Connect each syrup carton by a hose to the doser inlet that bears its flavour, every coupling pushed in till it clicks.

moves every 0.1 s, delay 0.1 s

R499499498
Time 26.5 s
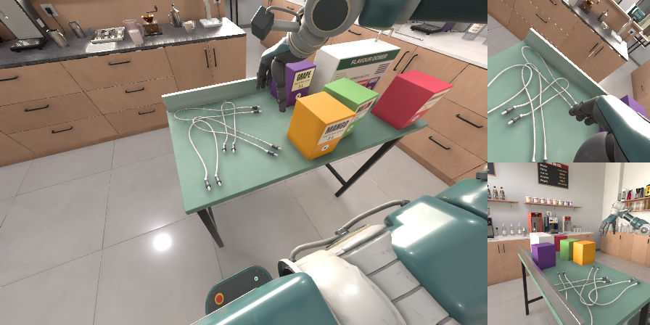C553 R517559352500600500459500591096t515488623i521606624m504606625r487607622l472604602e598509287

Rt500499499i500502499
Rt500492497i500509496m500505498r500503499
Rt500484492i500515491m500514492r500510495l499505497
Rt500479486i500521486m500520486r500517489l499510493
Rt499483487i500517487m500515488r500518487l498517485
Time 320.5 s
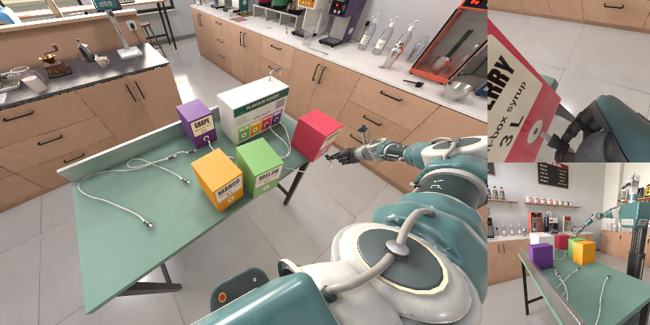C553 R610663383429569514561550562002t517534625i517558626m507545562r490543556l478542551e605566299

R496498503
R496498503
hold
Rt503518494i502484494
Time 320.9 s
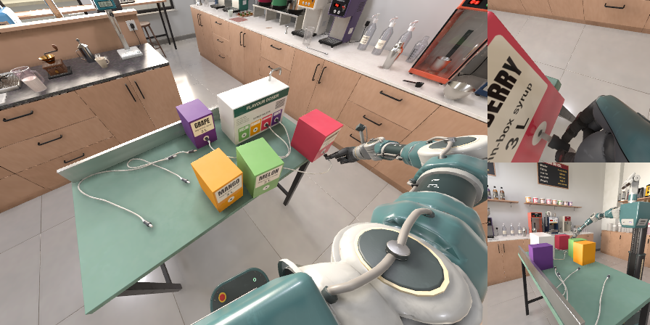C553 R608663384429569514561550562002t516534624i516558626m507545562r490543556l478542551e604567300

Rt504521492i503481492
Rt504524490i504478490
Rt505528488i505474488
R500498496t505531486i506472486
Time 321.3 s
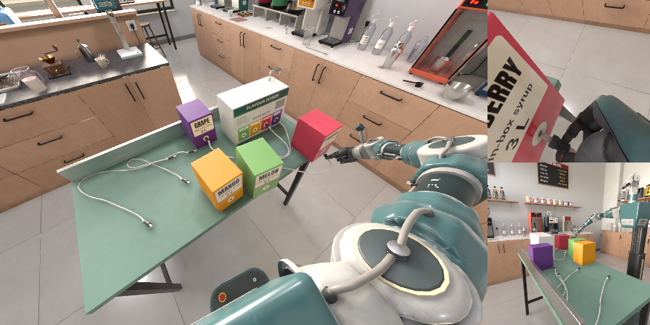C553 R608663385429569514561550562002t515535624i516558625m507545562r490543556l478542551e604567300

R503498492
R505498491t504527488i505475488
R504498492t502519493i503482493
R502498494t501514495i502487495
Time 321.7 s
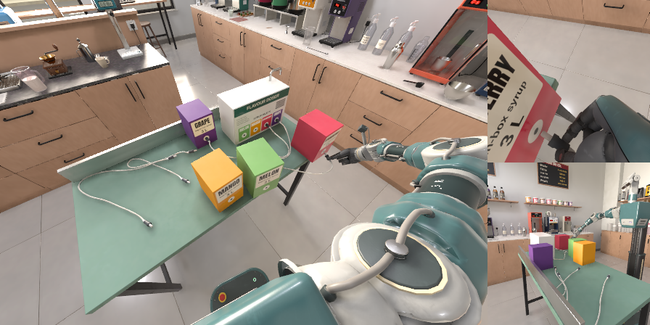C553 R610663382429569515561550562001t517535624i516558625m507545562r490543556l478542551e606566299

hold
hold
hold
R495494501
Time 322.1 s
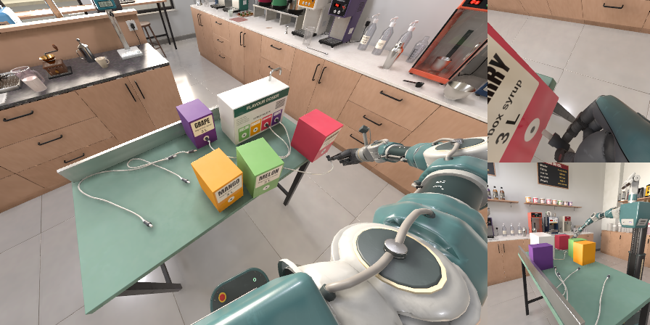C553 R611663382429569514561550562002t517535624i516559625m507545562r490543556l478542551e606566298

R493490503
R493491503
R496495502
R496498502
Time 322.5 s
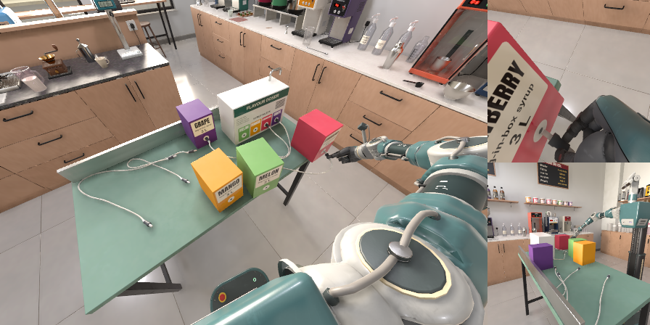C553 R609661383429569514561550562002t517535624i516559625m507545562r490543556l478542551e606565298

R496498502t499513495
hold
hold
hold
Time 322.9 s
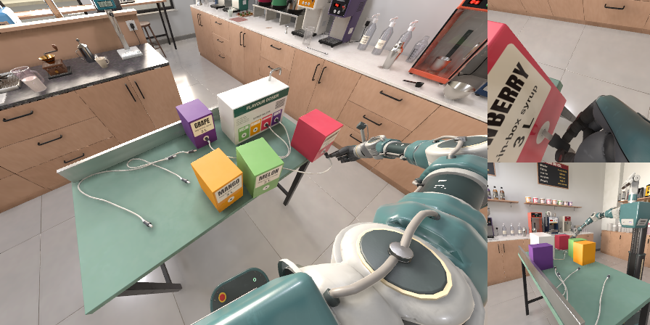C553 R608661384429569514561550562002t516535624i516559625m507545562r490543556l478542551e606565299

hold
R500498496
R502498493t500515495i503484494
R504498492t500519494i503481493
R504498492t500514495i503486495
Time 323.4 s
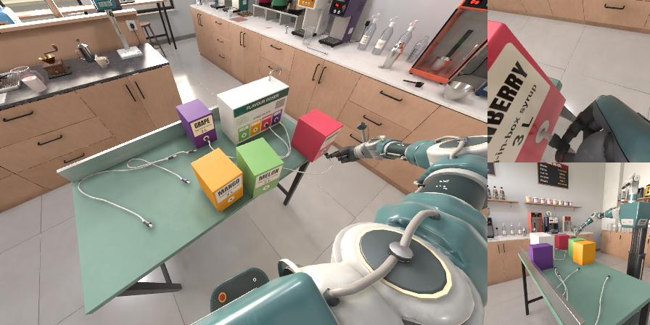C553 R608661383429569514561550562002t516535624i516559625m507545562r490543556l478542551e606565298

hold
hold
hold
hold
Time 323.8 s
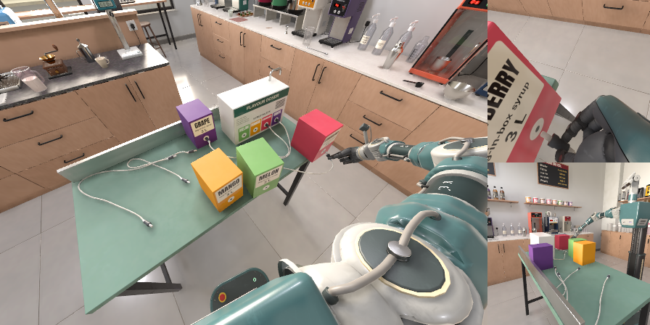C553 R610661382429569515561550562002t516535624i517559625m507545562r490543556l478542551e607564297

R498501501
R498503504
R497503504
R497500503
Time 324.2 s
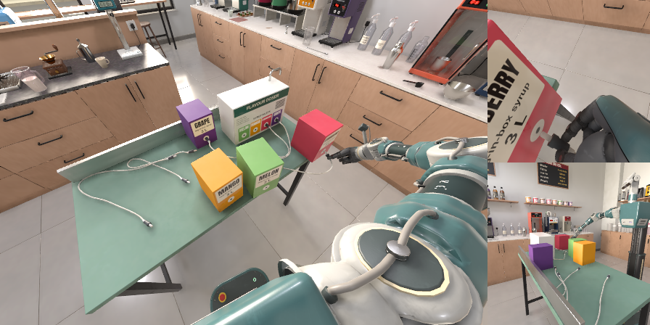C553 R609662383429568514561550562002t516534624i517559625m507545562r490543556l478542551e606566298

R496498501
R497498501
hold
R498498499
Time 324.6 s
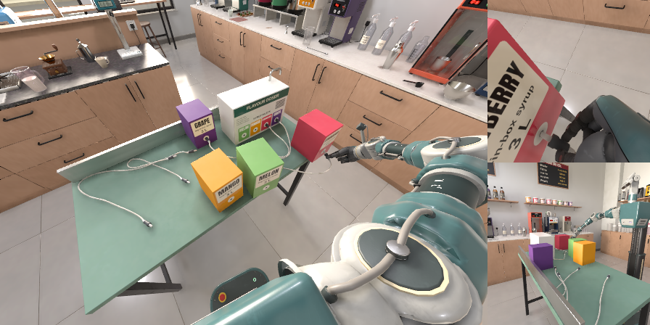C553 R609662384429569514561550562002t516535624i517559625m507545562r490543556l478542551e605566299

hold
hold
R501498495
R503498493
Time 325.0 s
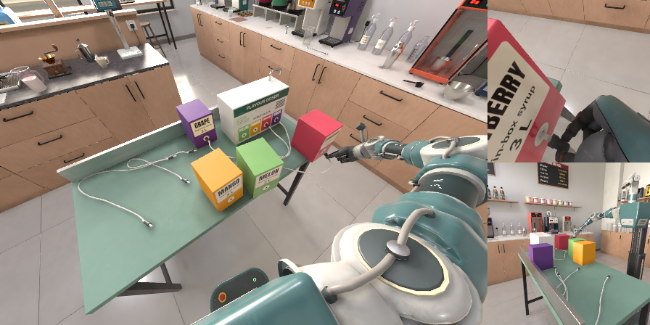C553 R608662385429569514561550562002t516535624i517559625m507545562r490543556l478542551e605566300

R504498492
R503498492
hold
hold
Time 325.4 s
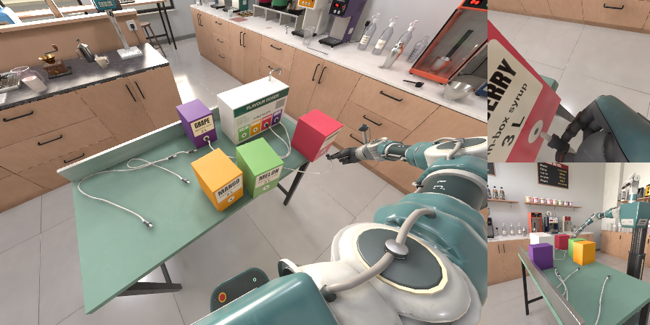C553 R610662382429569514561550562002t516535624i517559625m507545562r490543556l478542551e606566298

hold
R496501501
R493503503
R493502503
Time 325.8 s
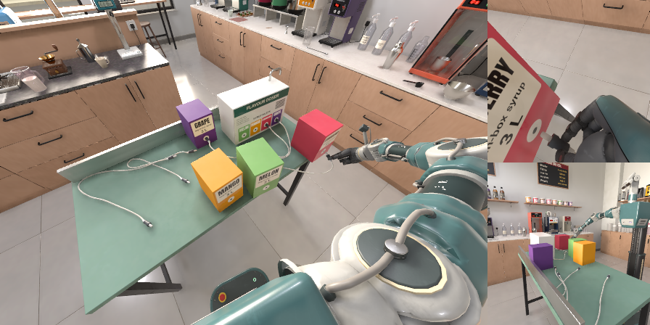C553 R610662382429569514561550562002t516534624i517559625m507545562r490543556l478542551e606566298

R495500503
R496498503
R496498502
R497498501t502514496i501486495
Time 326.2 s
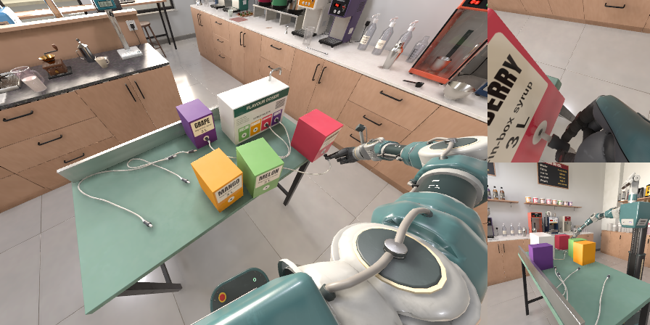C553 R608663384429569514561550562002t516535624i517559625m507545562r490543556l478542551e605567300

hold
hold
hold
R500498495
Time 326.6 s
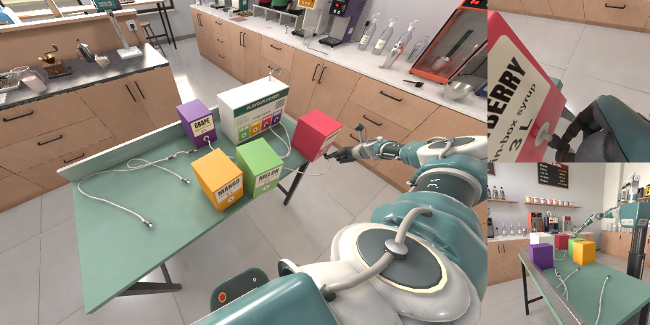C553 R608663385429569514561550562002t516534624i516558625m507545562r490543556l478542551e604567300

R502498493
R504498492
R504498493
R502499494
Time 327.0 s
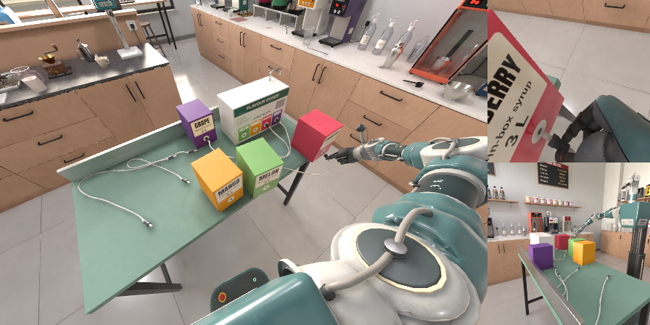C553 R609663383429569514561550562002t516534624i516559625m507545562r490543556l478542551e605567299

hold
hold
hold
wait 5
R499497499499499499500
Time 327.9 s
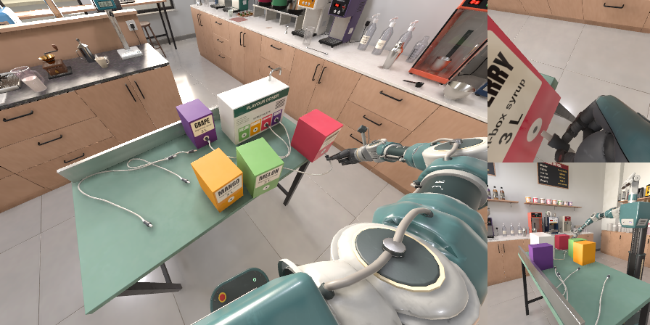C553 R610663382429569514561550562002t517534624i516559625m507545562r490543556l478542551e606566298

R499495499497498497500
R499493499495497495500
R499492500495496494500
R500493499495496495500
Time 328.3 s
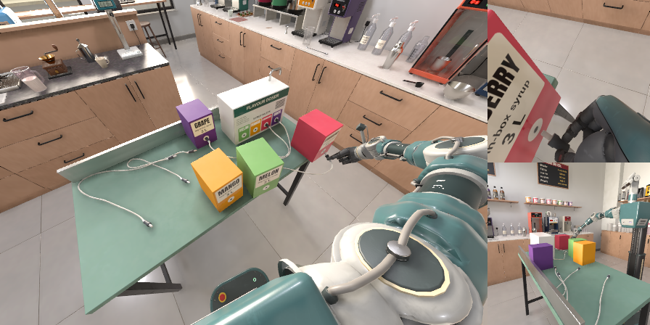C553 R610662382431572510561550561002t517534624i516559625m507545562r490543556l478542551e606565299

R500495499496497496500
R499496499t499514495
hold
hold
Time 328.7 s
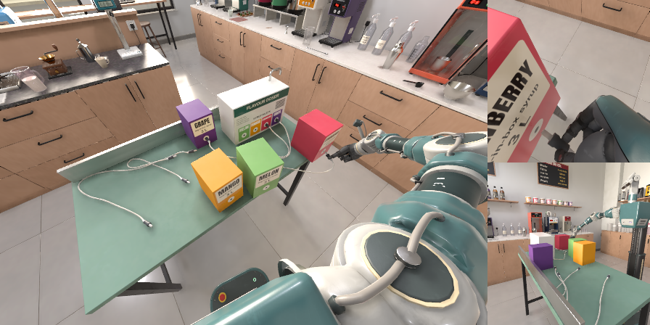C553 R610661383435576503561550561002t517534624i516559625m507545562r490543556l478542551e605564300

hold
R497499500
R495499502
R495499502
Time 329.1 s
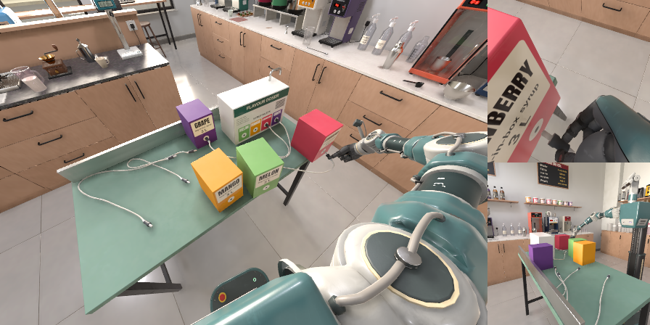C553 R610661383435576504561550561002t516534624i516559625m507545562r490543556l478542551e605564300

R496498502
R497498501
R496498501
hold
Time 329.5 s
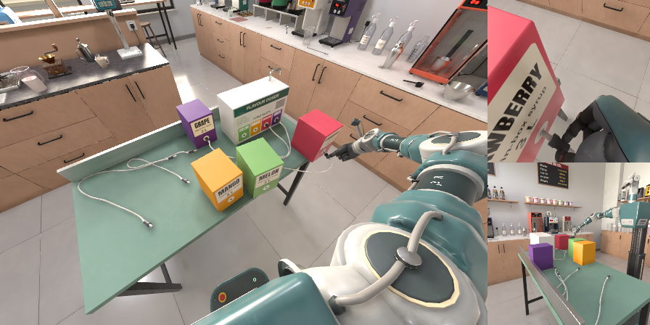C553 R609661384435576504561550561002t516535624i516559625m507545562r490543556l478542551e604565301

hold
hold
R499496499500502500500
R500494499500504500500
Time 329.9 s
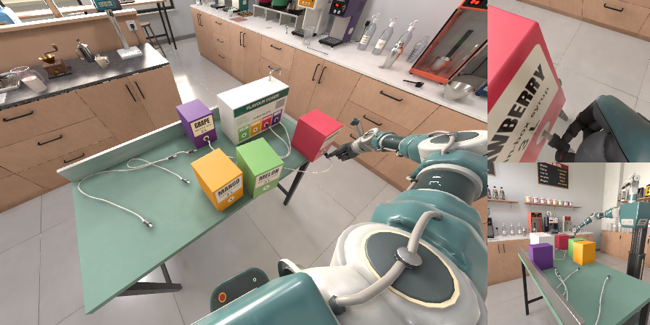C553 R608661385435576504561550561002t516535624i516559625m507545562r490543556l478542551e604565302

R501493499500505500500t500513496i502487495
R501493500500505500500
R498494502t500512496
R495495503t500514495i502486495
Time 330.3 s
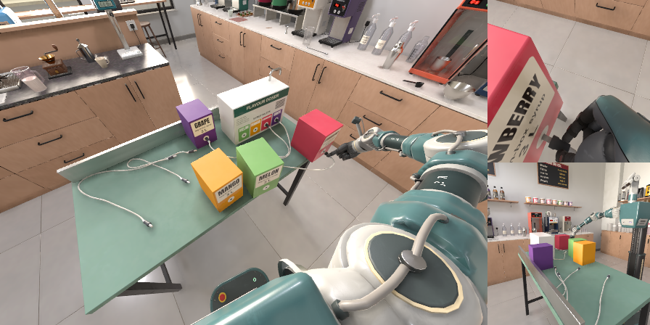C553 R609659386435576508565550556002t515534624i516558625m507545562r490543556l478542551e604564301

R493496504t502517494i503484494
R493496504t502519493i503481493
R494497503t503521492i504479491
R494497502t504524491i504476490
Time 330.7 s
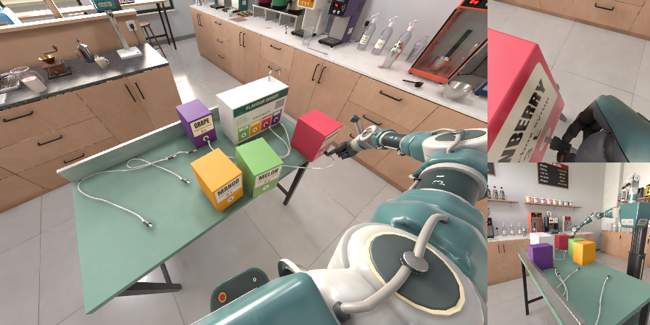C553 R608659387435576508566550556002t514535624i516559625m507545562r490543556l478542551e604564302

Rt505526489i505474488
hold
Ri503473487
hold
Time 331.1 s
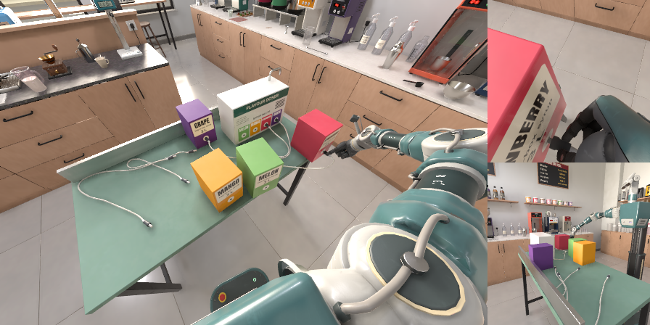C553 R607659387435576508566550556001t514536624i516559625m507545562r490543556l478542551e604564302

hold
R497499497t504519493i504479492
R499501494t501507498i501493498
R500500493500499500500t499500500i499500500
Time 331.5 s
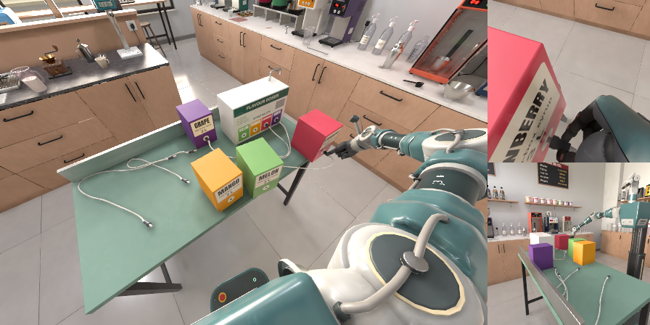C553 R608659387435576508566550556001t516536624i519559626m507545562r490543556l478542551e604563301

R500499493500498499500i498500500
R502499492499497499500t498500500i499500500
R503500491498497499500t499499499i499500499
R502499494499498499500t499497499i498502499
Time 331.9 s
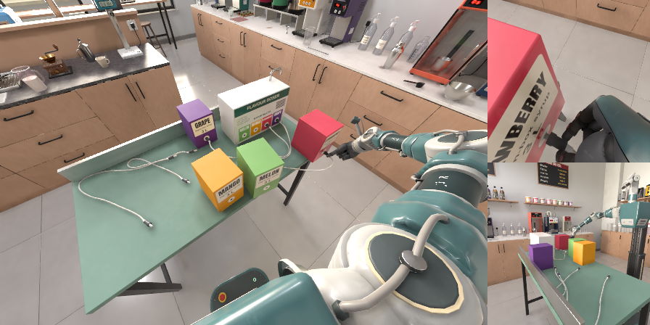C553 R609659385436576506565550558004t515534625i516561626m507545562r490543556l478542551e605563300

hold
Rm500500502r500499502l500499501
Rt500499501m500497504r500497503l501498505
Rt501499501m500500505r500499505l500499504
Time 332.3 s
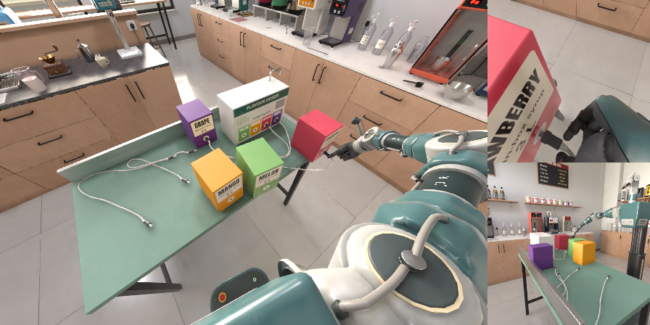C553 R609660384436577504564550558008t514531624i515564626m507545563r490542557l478541551e605563300

R498498497500497500500i500499500m500498505r500499503l501498504
R497498496500495500500t501502500i501496500m499500508r500499507l501499506
R497498496500496500500t501505500i501494500r500499506l501499505
Rt500505500i501494500
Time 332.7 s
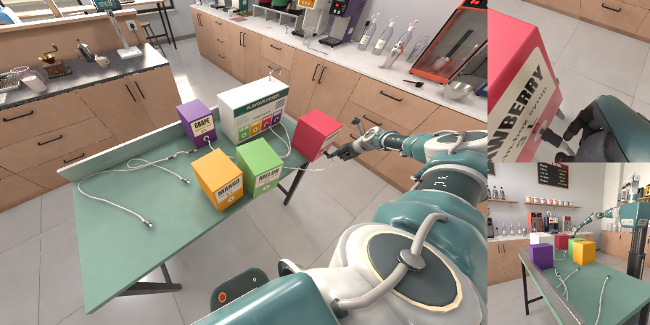C553 R609660383436577501562550561006t515532624i516562626m506543571r490540563l479539558e605564301

Rt500505500m500501502
Rt500505500i500500499
Rt500505500
Rt500505498i501492498
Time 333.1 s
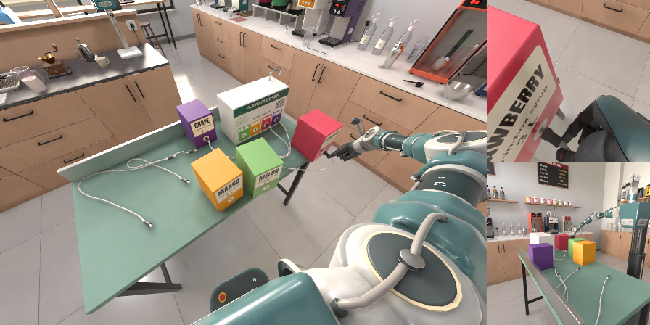C553 R609660383436577501561550561000t515537625i516560626m506544574r490540566l479539560e605564300

Rt501512495i502484495m500500497r500500497l500500498
R499498499t502513494i503482494l501500497
Rt501514495m500500497r500500497
Rt501515495i503483494m500500497r500500497l501501497
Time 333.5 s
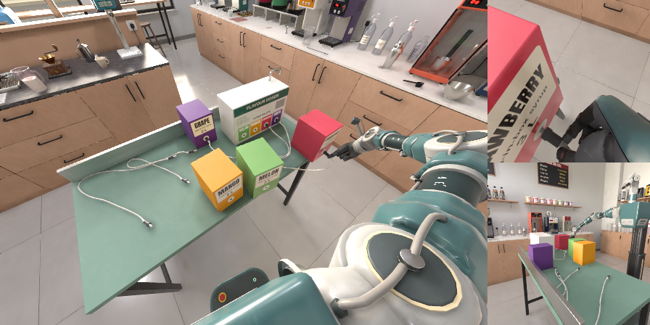C553 R609660383436577501561550561000t515537624i516557625m506544572r490540564l479539558e605564300

Rt501519493i503480492m500500497r500500497
Rt502522491i504477490m500500497l500500498
Rt503529486i506471485m500500497r500500497l500500498
R496496501t505538479i508462477m500500497l500500498
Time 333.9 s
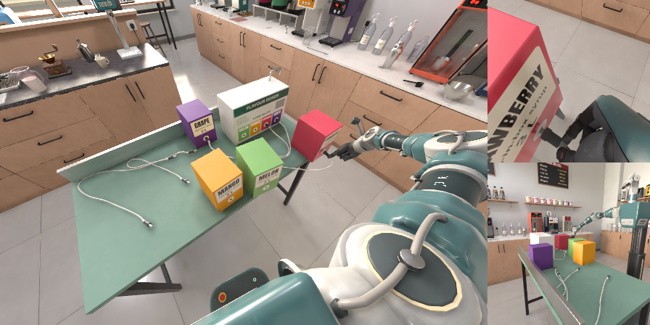C553 R609660383436577501561550561000t515537624i516556625m506544569r490540561l479539555e605564301

R494494504t506540476i509460474m500500497r500501497l500501498
Rt506540476m500500497l500501498
Rt506540476m500500497
Rr500501499
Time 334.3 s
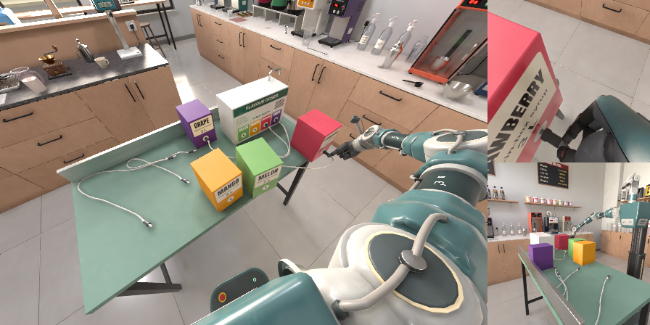C553 R609659384436577501562550561000t515539624i516556625m506544565r490541558l479540552e604564301

Rt506540476i509459473m500501498l500501499
hold
R493498503r499501499
R492498504
hold
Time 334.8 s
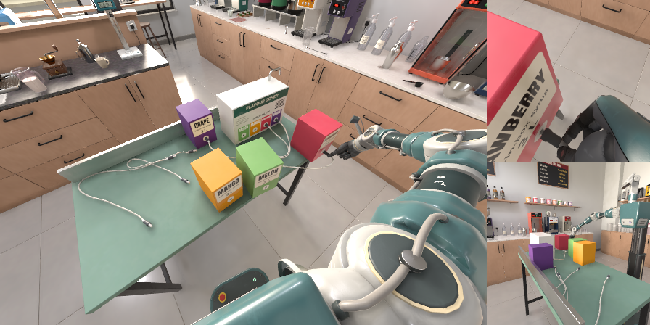C553 R609659384437577501562550561000t515539624i516556625m506545563r490542556l478541551e604564301

R492498504
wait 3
R491498505
R490498507
hold
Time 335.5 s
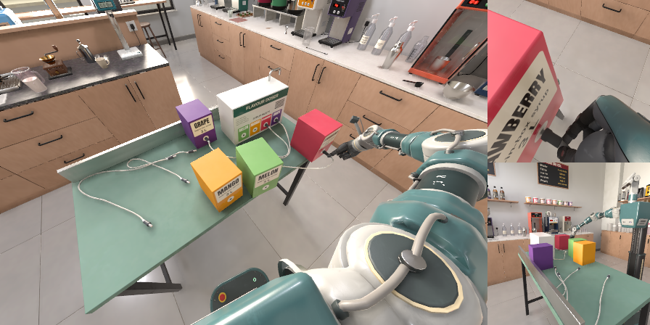C553 R608659385437577501562550561000t515539624i516556625m506545563r490542556l478541551e603564302

hold
hold
hold
hold
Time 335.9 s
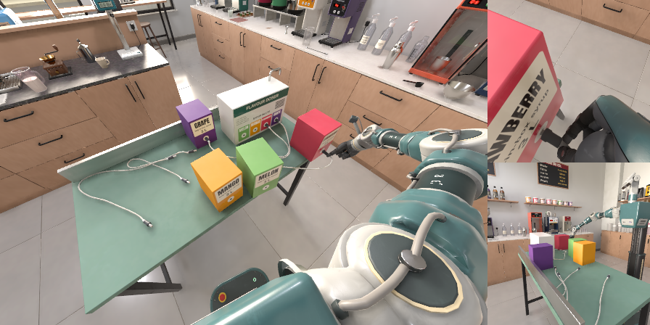C553 R608659385437577501562550561000t515539624i516556625m506545563r490542556l478541551e603564302

hold
hold
R496497500
R498497497
R499498497
